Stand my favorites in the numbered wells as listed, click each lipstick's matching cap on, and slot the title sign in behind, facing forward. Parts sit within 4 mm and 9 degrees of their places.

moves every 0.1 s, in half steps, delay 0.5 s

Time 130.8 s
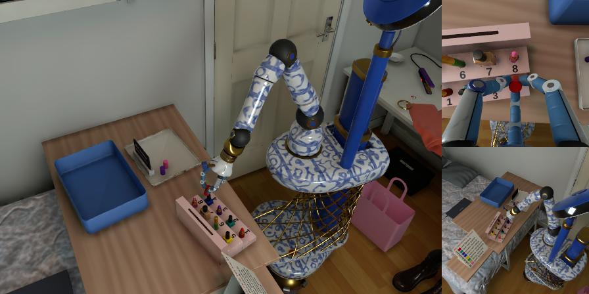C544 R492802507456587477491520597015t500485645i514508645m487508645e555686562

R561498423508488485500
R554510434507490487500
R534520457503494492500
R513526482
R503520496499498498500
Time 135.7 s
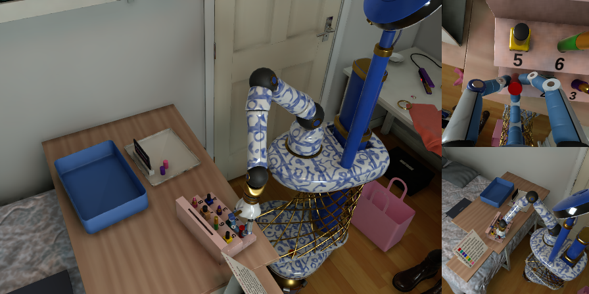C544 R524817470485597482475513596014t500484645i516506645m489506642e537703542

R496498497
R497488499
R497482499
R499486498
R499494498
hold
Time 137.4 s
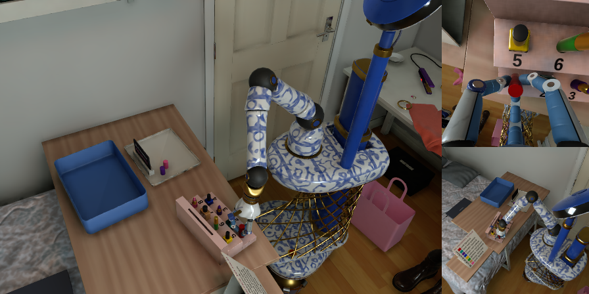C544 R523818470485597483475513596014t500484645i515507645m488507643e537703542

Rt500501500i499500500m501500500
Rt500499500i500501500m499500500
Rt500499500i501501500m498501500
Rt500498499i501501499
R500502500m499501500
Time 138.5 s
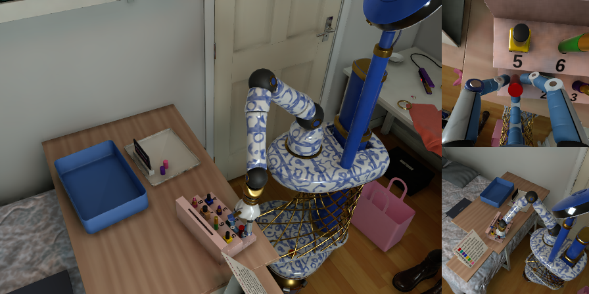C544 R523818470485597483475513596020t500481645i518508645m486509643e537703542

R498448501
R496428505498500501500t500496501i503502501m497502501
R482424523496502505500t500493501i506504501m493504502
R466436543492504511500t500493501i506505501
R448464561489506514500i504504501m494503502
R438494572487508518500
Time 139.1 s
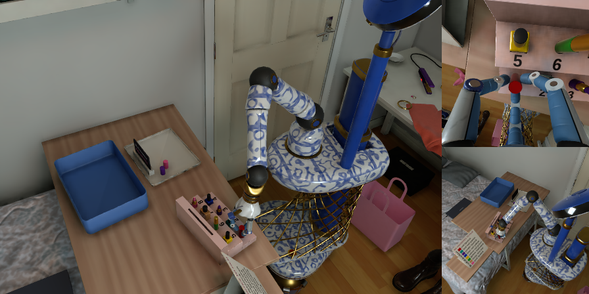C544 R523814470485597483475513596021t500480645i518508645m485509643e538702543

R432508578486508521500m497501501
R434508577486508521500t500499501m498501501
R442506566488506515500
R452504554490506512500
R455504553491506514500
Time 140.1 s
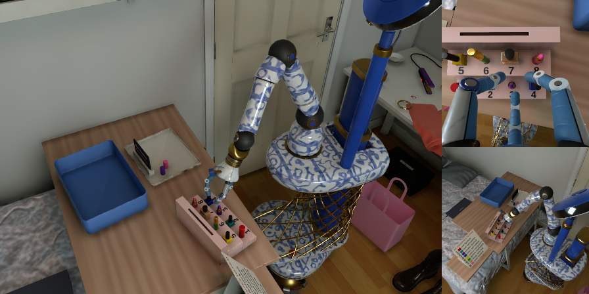C544 R499801496461587468480526594039t500472647i524513646m476514647e554686561

R430506577499508503500
R430506577502508499500
R432506573503508496500
R430506574503508494500
R430504574506508490500
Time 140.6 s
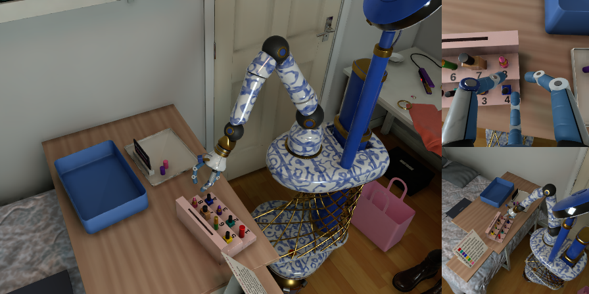C544 R485803512453582466483529594039t500472647i524513646m476514647e549688571

R432502573508508489500
R431504576509508491500
R431510576509508491500
R443524563507508492500
R459536546505506493500e457538504
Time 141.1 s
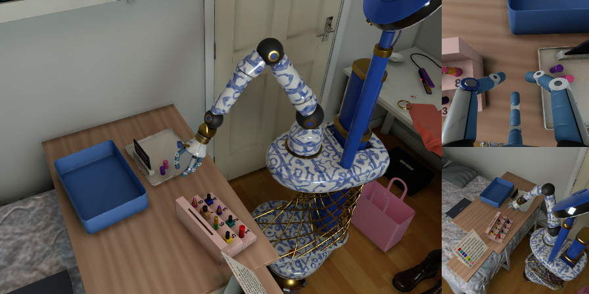C544 R464805535454584470491529595039t500472647i524513646m476514647e545691573

R477536525
R491528509
R500514500
hold
hold
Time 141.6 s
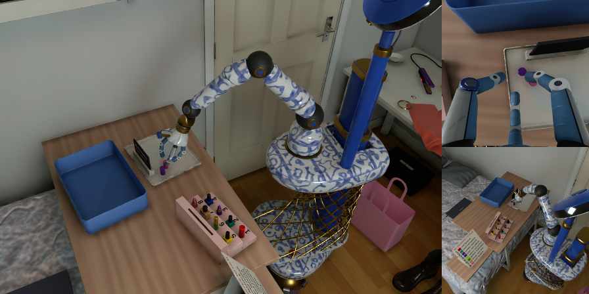C544 R447809553461589479500523597039t500472647i524513646m476514647e535699563

hold
hold
R496510497
R491522496t500501500m501500500
R487534493t500502500i499500500
R485538492t500504500i498499500m503499500
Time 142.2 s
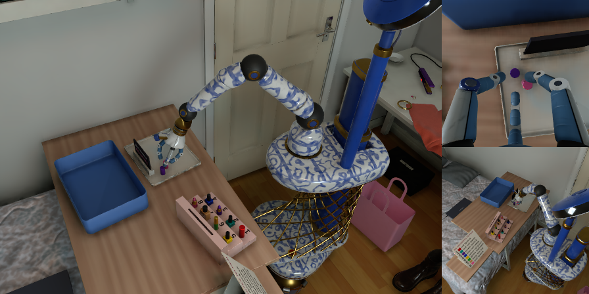C544 R445814555461590480500522598039t500472647i524513646m476514647e531703565

R485534492t500503499i497499499m503498499
R487526493t500507497i492495497m508495497
R494514497t500502500i499500500m501499500
Rt500504499i496498499m504497499
Rt500497502i502501502m498501502
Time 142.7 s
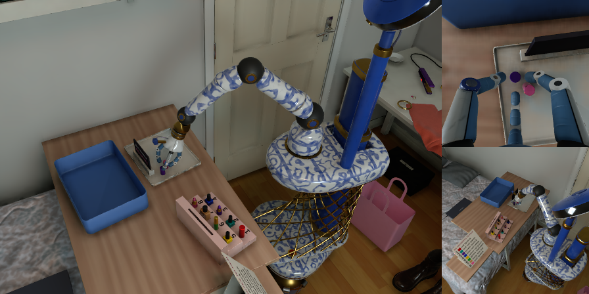C544 R444818554461590480500522597038t500473647i524513646m476514647e528706565

Rt500501501i500500501m500500501
Rt500503501i498499501m502499501
Rt500505500m504498500
Rt500504500i496498500m504498500
Rt500502499i499499499m502499499
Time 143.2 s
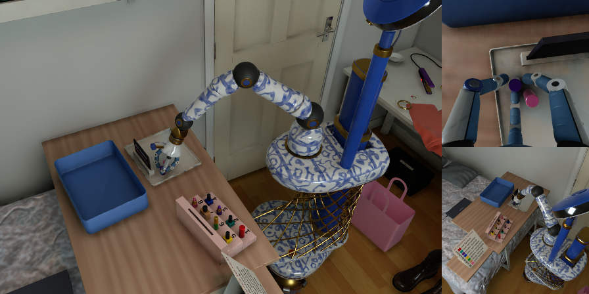C544 R441824553461590480500522597026t500479646i519511645m482510645e524711565

Rt500506498i493496497m507496497
Rt500510495i488493494m512493493
Rt500511495i486492493m514492493
Ri488493494
Rm512493494
Rt500509496i489493494
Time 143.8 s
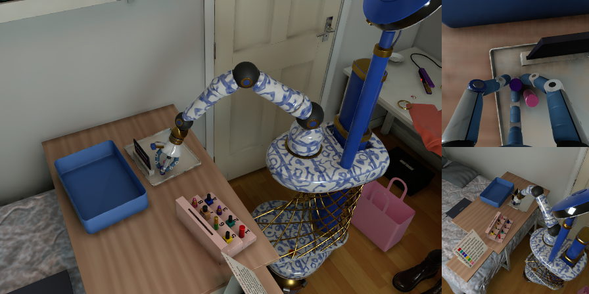C544 R441824553461590480500522597021t500482647i517510646m484509647e524711565

Rm511494494
hold
Rt500508496i490493495
hold
R500498500t500511495i487492493m513493493
R502486499t500518490i478487486m522487485
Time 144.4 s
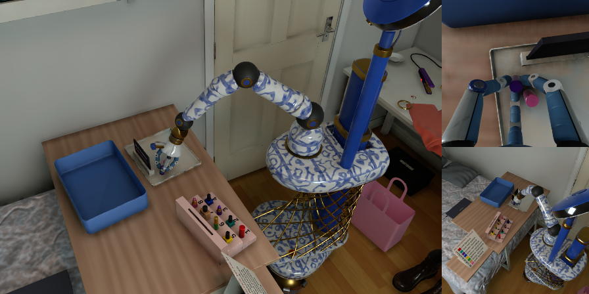C544 R441824553461590480500522597016t500484646i515509645m486508646e524711565

R504474495t500521488i474484482m526485481
R523464479499498503500
R542460460500494504500
R561462444498492505500i475485482m525486482
R571470434497492506500
R574474430497492506500
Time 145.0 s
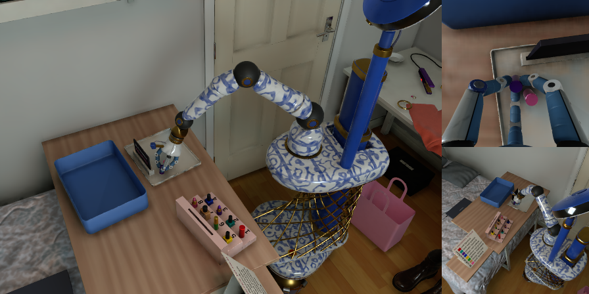C544 R441822553461590480500522597015t500485645i514509645m486508645e525710564

R576476429498490505500
R574476430501490502500
R572474431501490497500
R572474426503490494500
R573476428506492490500
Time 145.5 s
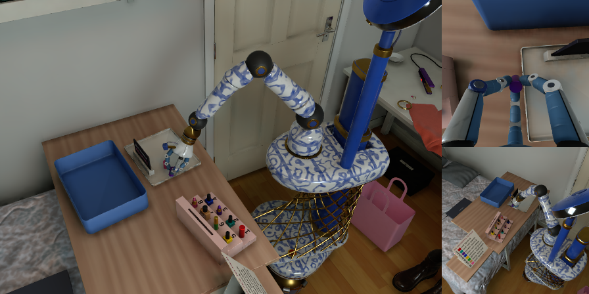C544 R456813539457587476494524597015t500485645i514508645m486508645e535699564

R572474426509490486500
R573474428511490483500
R571474429513492482500
R571476429515492481500
R565486435515492481500
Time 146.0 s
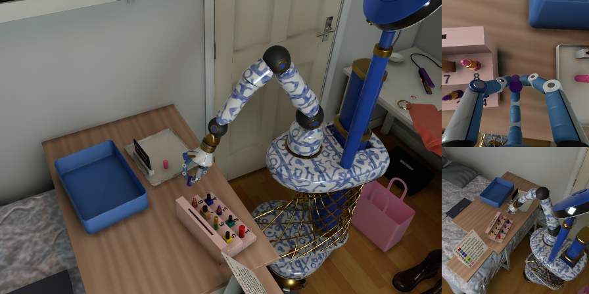C544 R476806520460588474485522596015t500485645i514508645m486508645e549690557

R555502445511492483500
R532518466506494490500
R511524487503498496500
R502516499
hold
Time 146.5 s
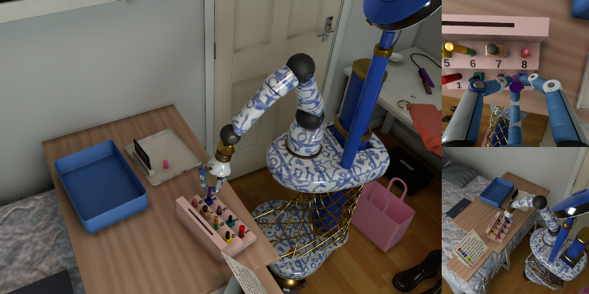C544 R496800501476595481480514597015t500485645i514508645m486508645e567687540

hold
R500500500
Ri476484482
hold
hold
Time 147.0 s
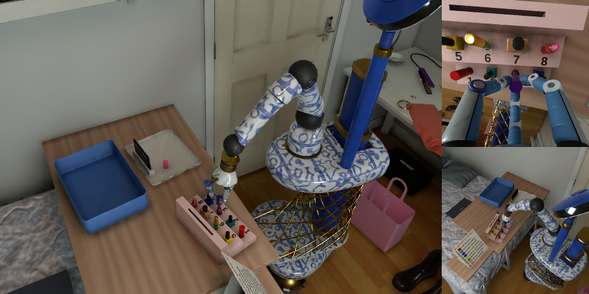C544 R502803496482597485478511597015t500485645i514508645m486508645e568689533

R500504500501500497500
R501510502
R500518500
R500522500
R500526500
R500528500
R501530502
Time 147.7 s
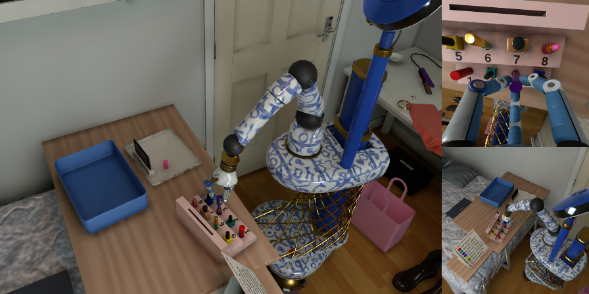C544 R502804496483597485478511597015t500485645i514508645m486508645e568689533

R500528500
R500516500
hold
hold
hold
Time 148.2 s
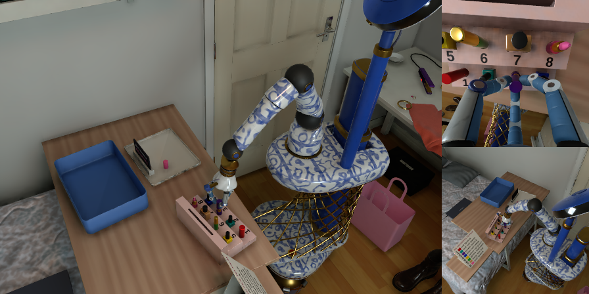C544 R502810496483598486478510597015t500485645i514508645m486508645e565692531

hold
R500506500t500522487i474484481m526485480
R500514500
R500520500
R500524500
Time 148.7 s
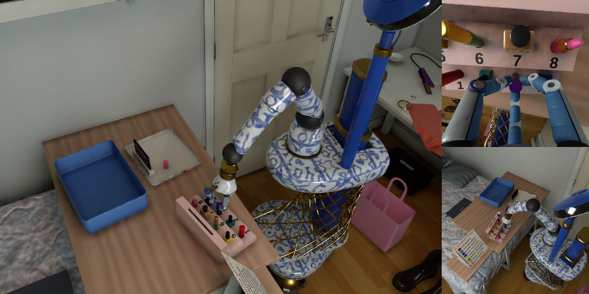C544 R502814496483598486478511597015t500485645i514508645m486508645e563693529

R499528498
R499530498i472485480
hold
R496520497
hold
hold
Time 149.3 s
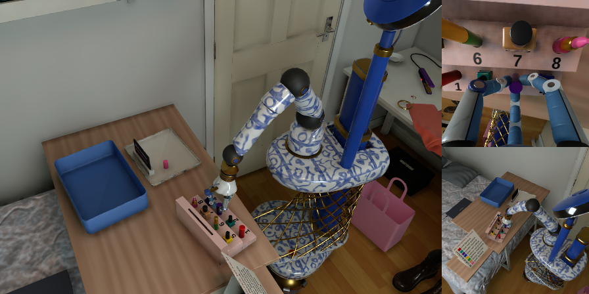C544 R502816496483597485478511597014t500485645i515507645m488507643e561694529

R496508497
R498498496
R499488498
R497482499
R498486501
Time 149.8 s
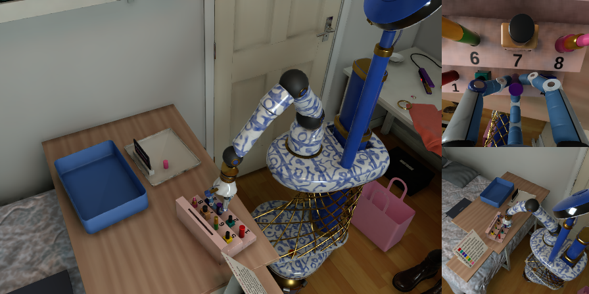C544 R503818496483598485478511597014t500485645i516507645m488507642e561695528

R499494498
hold
hold
hold
R500504500
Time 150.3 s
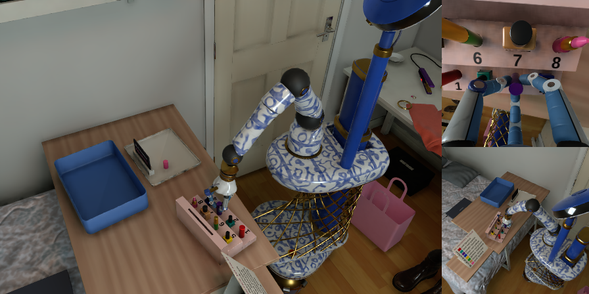C544 R503816496484598486478510597014t500485645i515507645m488507643e562694529

R500508500
R497512499
R497512499
hold
hold
hold
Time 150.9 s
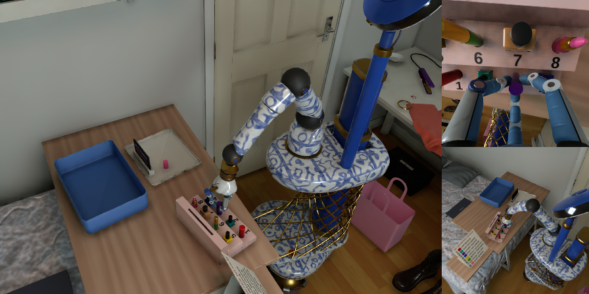C544 R503815496484598486478510597014t500485645i515507645m488507643e562694529

Rt500512494i485491491m514492492
Rt500499500i499500500m501500500
Ri501500500m499500500
Rt500499500i501501500m499501500
Rt500499500i501501500m499501500
Rt500498499i501501499m498501500
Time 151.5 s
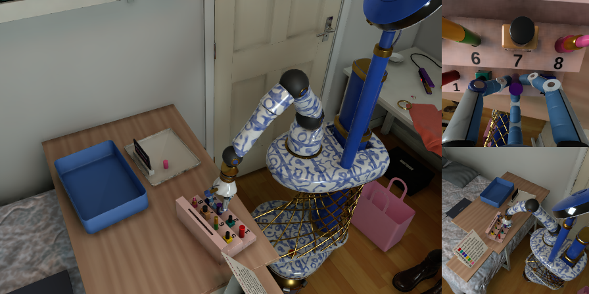C544 R503817496484598486478510597014t500485645i515507645m488507643e561695528

hold
hold
hold
hold
R500488500
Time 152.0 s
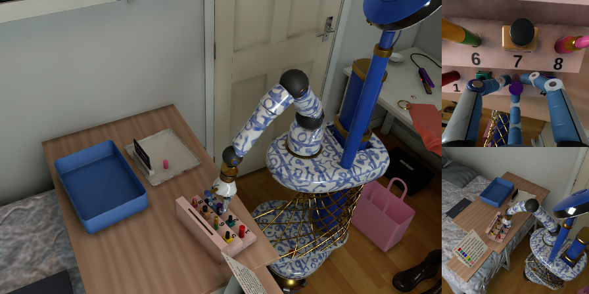C544 R502817496483598486478511597021t500482645i518509645m485509643e561695528

R501472502
R497450506500502500500t500498501i501501501m499501501
R489434514500504500500t500494501i504503501m495503502
R468444539499508503500t500492501i506504501m493504502
R450468564499514503500i505504501m493504502
R439488577497518504500
R437500578497518504500
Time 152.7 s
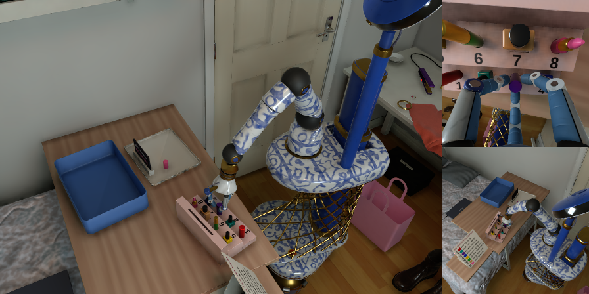C544 R502813496483598486478511597022t500481645i518509645m484509643e562693529

R434504581498518505500m499501501
R434506581498518505500
R436506581498518505500
R436504581498518505500
R436504581498518505500
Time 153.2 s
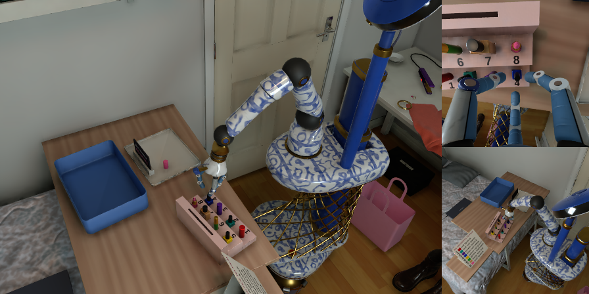C544 R491803510479597486489512599038t500473646i524513646m477513646e563689537

R436506581498518505500
R436506581498518505500
R438504580498518505500
R436504581498518505500
R437508578498516505500
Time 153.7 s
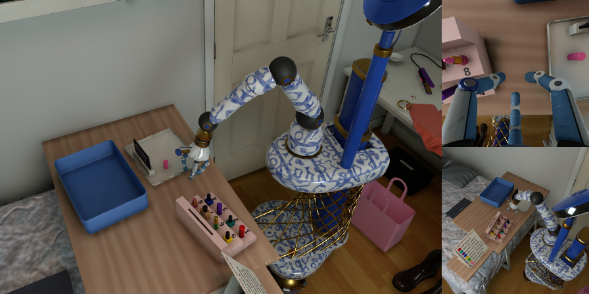C544 R473805532473596488505514599039t500473646i524514646m476514647e553692542

R446520566498514505500
R460534552498512505500
R478536527
R494528510501504502500
R500516500
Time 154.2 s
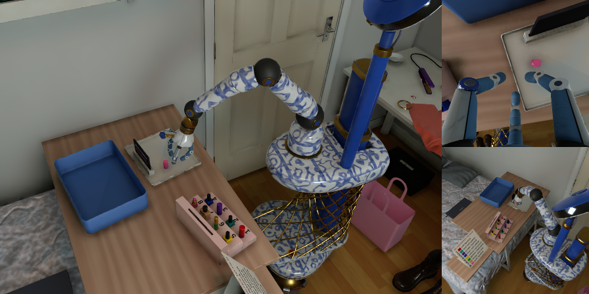C544 R455806554468594491521516596039t500473646i524514646m476514647e541697549

hold
hold
hold
hold
R497510499
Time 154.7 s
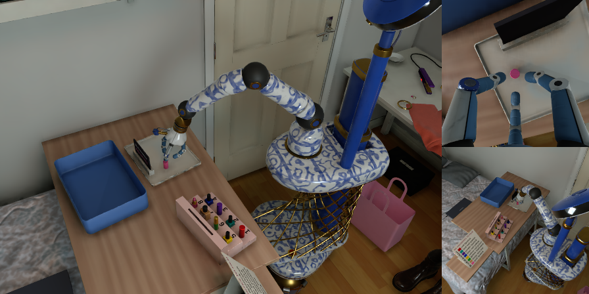C544 R447814563465593493528518594039t500473646i524514646m476514647e532704554

R493522499t500501500i499499500m501499500
R487534497t500502500i496498499m504497499
R485538497t500501500i499499500m502499500
R487536497t500501500i498499499m502499499
R490526498t500505499i494496498m507496498
R495512498t500499500i500500501m501500500
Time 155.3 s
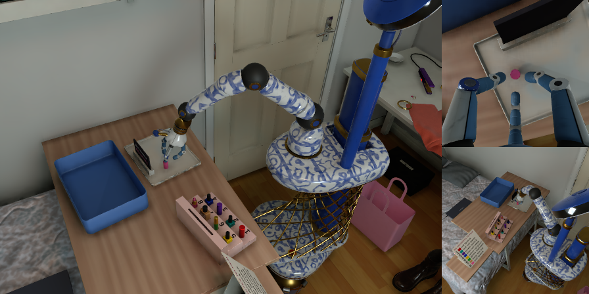C544 R447816563465593493528518594039t500473646i524514646m476514647e531705553

Rt500504499i495497499m505497499
Rt500500501i502501501m497501501
Rt500503499i497499499m502498499
Rt500499501i500500501m499500501
Rt500503501i498499501m502499501
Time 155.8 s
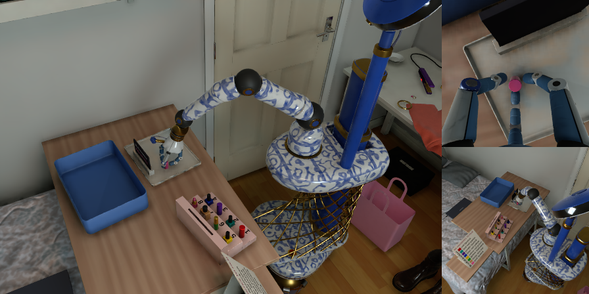C544 R444824562465593493528518594029t500476646i519511645m481511645e526711554

Ri498499501m502499501
Rt500504500i497498500m503498500
Rt500502499i498499499m502499499
Rt500507498i492496497m508496497
Rt500501500i499500500m501500500
Rt500504499i495497498m505497498
Rt500508496i489493494m510494494
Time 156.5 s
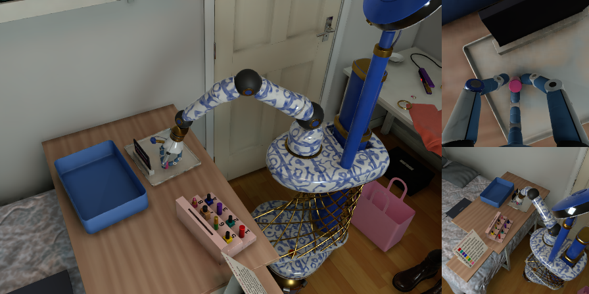C544 R444824562465593493528518594023t500479647i517510647m483510646e525712554

Rt500511495i486491492m514492492
Ri487492493m513493493
hold
hold
hold
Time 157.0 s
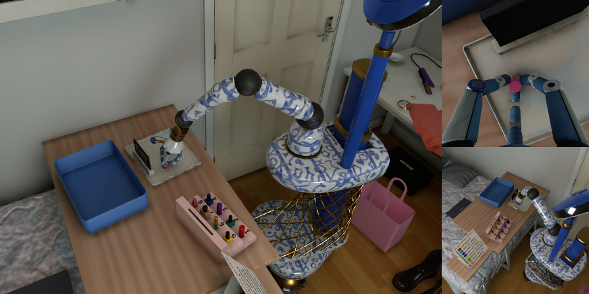C544 R444824562465593493528518594018t500482646i515509646m485508646e525712554

hold
R502488499t500516491i480488487m520489487
R503472494500498500500t500522487i473484480m527485481
R515458472501494497500t500522487m527485480
R527450448502490495500
R537450429502486495500i473484480
R545454418501484493500
